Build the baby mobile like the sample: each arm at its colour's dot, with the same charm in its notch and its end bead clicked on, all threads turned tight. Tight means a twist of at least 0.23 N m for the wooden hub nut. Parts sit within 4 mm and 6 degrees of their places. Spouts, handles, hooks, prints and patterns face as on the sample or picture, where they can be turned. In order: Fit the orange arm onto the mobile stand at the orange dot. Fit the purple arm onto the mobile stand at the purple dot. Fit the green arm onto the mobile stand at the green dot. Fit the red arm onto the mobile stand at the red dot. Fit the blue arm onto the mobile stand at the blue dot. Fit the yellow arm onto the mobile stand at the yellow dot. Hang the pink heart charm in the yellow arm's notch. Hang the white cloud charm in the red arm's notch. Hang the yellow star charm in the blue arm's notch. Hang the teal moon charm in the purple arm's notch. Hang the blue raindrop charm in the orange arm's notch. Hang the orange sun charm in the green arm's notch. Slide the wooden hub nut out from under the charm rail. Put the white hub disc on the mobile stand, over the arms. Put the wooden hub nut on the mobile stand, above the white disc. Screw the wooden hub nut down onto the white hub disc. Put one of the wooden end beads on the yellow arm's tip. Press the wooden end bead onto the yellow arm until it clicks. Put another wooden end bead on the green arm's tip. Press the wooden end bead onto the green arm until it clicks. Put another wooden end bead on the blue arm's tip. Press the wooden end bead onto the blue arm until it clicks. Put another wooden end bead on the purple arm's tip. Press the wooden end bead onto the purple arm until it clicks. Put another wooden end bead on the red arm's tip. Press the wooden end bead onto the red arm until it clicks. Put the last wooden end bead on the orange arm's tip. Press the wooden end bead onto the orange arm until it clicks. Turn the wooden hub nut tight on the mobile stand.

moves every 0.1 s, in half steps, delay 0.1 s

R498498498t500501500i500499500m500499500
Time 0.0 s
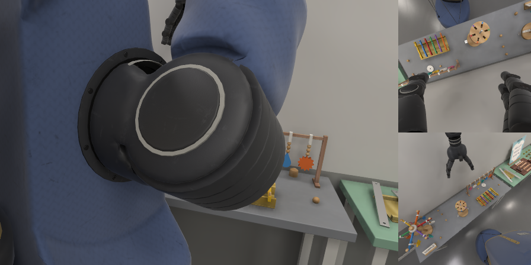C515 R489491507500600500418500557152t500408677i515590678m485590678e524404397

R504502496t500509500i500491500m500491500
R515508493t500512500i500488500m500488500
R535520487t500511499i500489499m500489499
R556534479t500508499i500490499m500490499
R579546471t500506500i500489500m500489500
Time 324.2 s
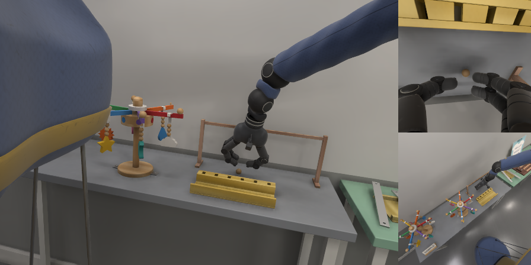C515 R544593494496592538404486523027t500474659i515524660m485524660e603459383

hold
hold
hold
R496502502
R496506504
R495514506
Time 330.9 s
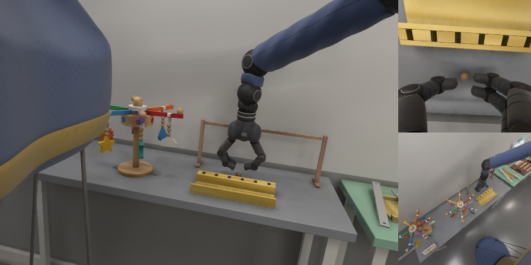C515 R541594487502600507403500524027t500475659i515524660m485524660e594457401

R498520500e495514506
R498526500500500500500
R500526498t500504500i500495500m500496500
R498518500t500505500m500495500
R498510500i500495500m500495500
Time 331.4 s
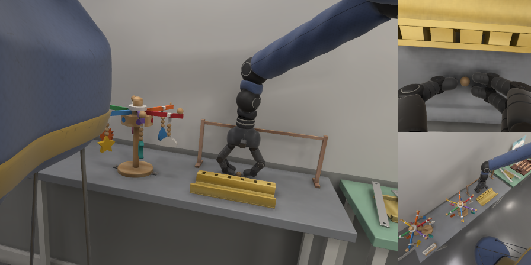C515 R542600487502600507403500524023t500477659i515522660m485522660e592460403

R496504500t500503500i500495500m500495500
Rt500503500i500495500m500495500
Rt500503500i500495500m500495500
Rt500503500i500496501m500495500
Rt500501500i500496501m500498500
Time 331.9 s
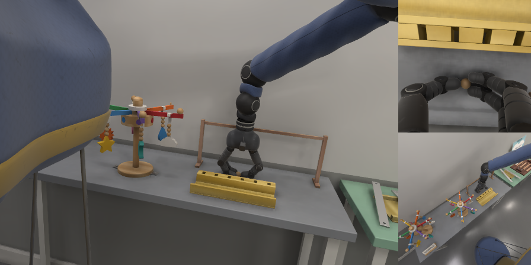C515 R541602487502600507403500524011t500481659i515515659m485516660e592460403

Rt500499500i500496501m500500499
Rt500501499i500501500m500498499
Rt500502498i500501499
Ri500501500
Rt500503499i500499500m500497499
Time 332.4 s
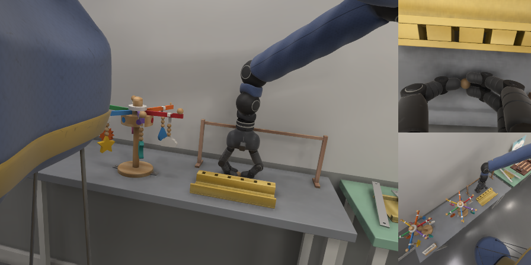C515 R541602487502600507403500524009t500482658i515513659m485514660e592460403

hold
R498496498
R498492498
R498482498
R496472498
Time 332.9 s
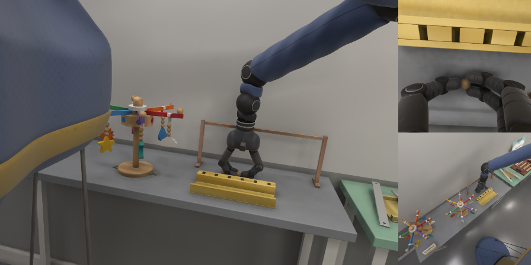C515 R541601487502600507403500524008t500482658i515513659m485513660e592460403

R488458499
R476444500500502500500
R458428502500504500500e493468513
R441418505500504498500e488462521
R425410508500504498500e481462533
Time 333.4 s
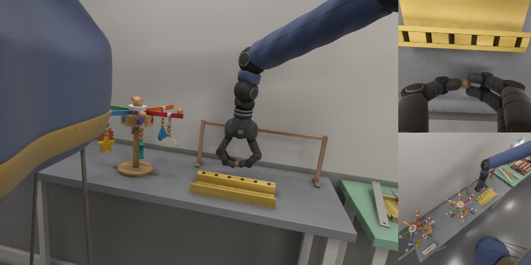C515 R537590487502600507403500525008t500482658i515513659m485513660e593455403

R415410509500506500500
R413408511500508500500
R413408511500506498500e464454547
R410410514498506498500e457450553
R410412522498506500500e453456554
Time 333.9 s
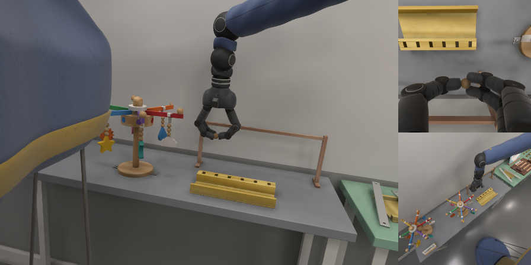C515 R514564490503600509405501531008t500482658i515513659m485513660e584441415

R409420532500506500500e447464558
R410426544500508498500e436458565
R409438556500508498500e416422571
R412442567500508500500e404402568
R424450568502506500500e409424558
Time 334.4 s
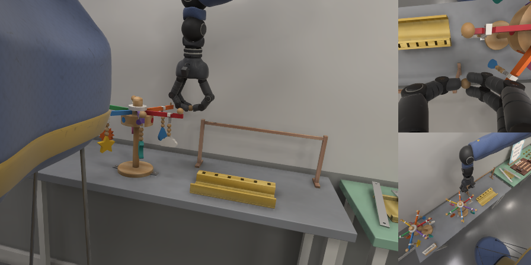C515 R493547500505600509407501537008t500482658i515513659m485513660e569429429

R437464557502504500500e420442545
R456480540502504500500e441464533
R472492526
R487504511
R494510501
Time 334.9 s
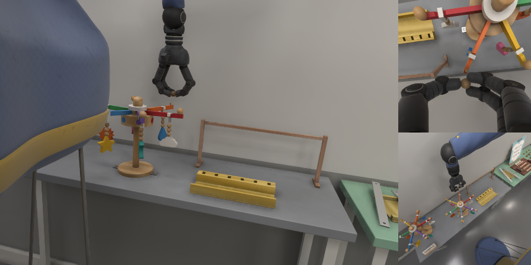C515 R478539513505599509409501541008t500483658i515513659m485513660e550414440

R498506500
R496502498
R496500498
hold
hold
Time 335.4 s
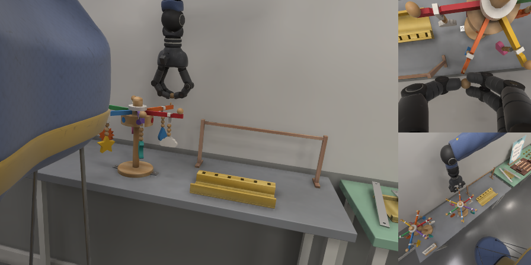C515 R478541514505599509409501540008t500483658i515513659m485513660e550415441

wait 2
R496498496
R497500492
R497502486
R496504482
R494506481
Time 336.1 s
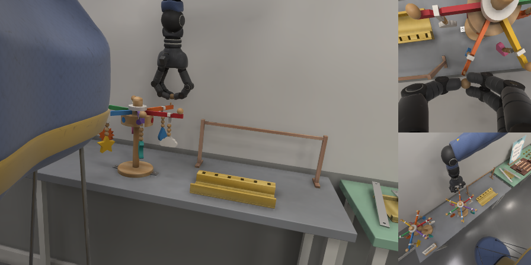C515 R478542513505599510409501541008t500483658i515513659m485513660e551416440

R495508486
R497508492
R496508496t500502500i500498499m500498500
R496508498
R498508498
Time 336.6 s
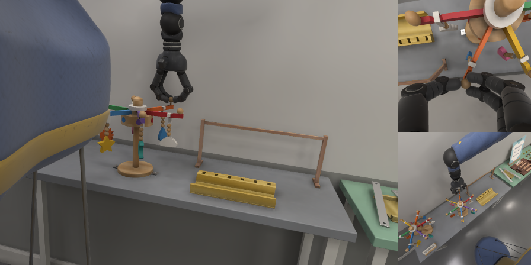C515 R477545510505599509409501540008t500482659i515513659m485513661e552418440

R498506500
R498502500
hold
hold
hold
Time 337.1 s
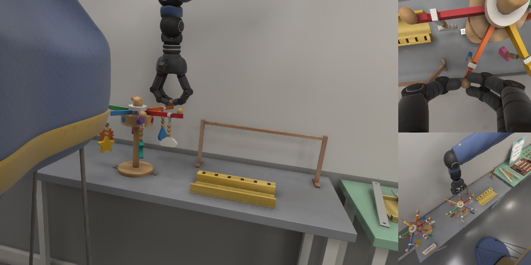C515 R477547510505599509409501540008t500482659i515513659m485513661e552419441

hold
hold
hold
Rt500501499i500499499m500499499
Rt500499500i500499500m500499500
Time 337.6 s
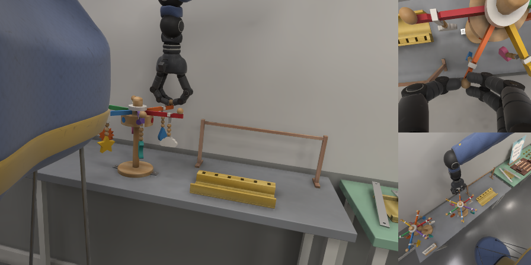C515 R477546510505599509409501540008t500482659i515513659m485513661e552419440

Rt500498500i500502500m500502500
Rt500497500i500503500m500503500
Rt500496500i500505500m500505500
Rt500495500i500507500m500508500
Rt500498500m500506500
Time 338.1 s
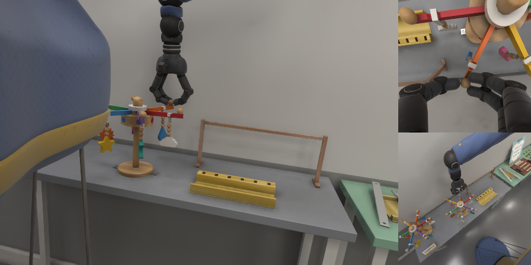C515 R477546510505599509409501540014t500479659i515515659m485516661e552419440

Rm500503499
hold
Ri500501501
R498496498500498500500
R498494498498492500500
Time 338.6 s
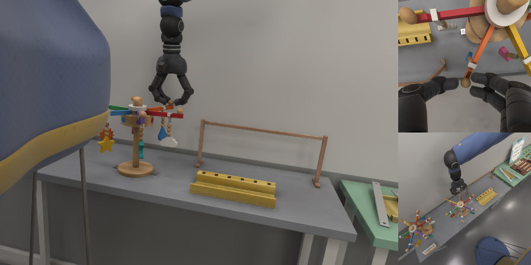C515 R477546510505599509409501540022t500477659i515521660m485521660e552419440

R496488498498480500500
R496480498498466500500e501482494
R494476495496450502500e501478492
R490476495492436501500e494474495
R487482493492424501500
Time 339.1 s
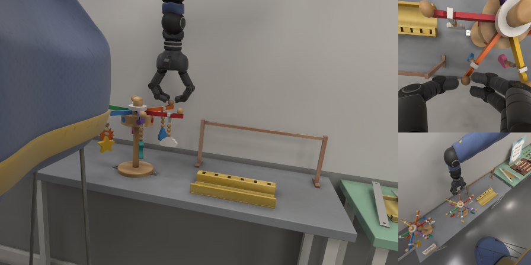C515 R477543510502600508401501517022t500477659i515522660m485521660e552415439

R481488490492418499500
R479496488492424497500
R479500490494440497500e471484514
R485506491496458498500
R491510493498478500500
